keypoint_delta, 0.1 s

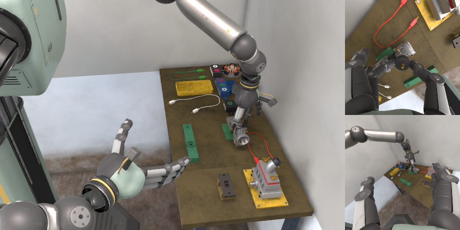R -46 495 493, 52 14 84, 77 35 -53, 126, tips 0 -75 145, 23 74 147, 0 74 147, -23 74 147. L 237 742 860, -1 100 0, -61 -1 -79, 27, tips 0 23 145, 23 -78 145, 0 -22 146, -23 -78 145. Camera 1575, -1 64 77, 100 1 0

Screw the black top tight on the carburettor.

R500500500499500500500499500 L499500502508501512490500489t500485493i500500500m500524489r500499500
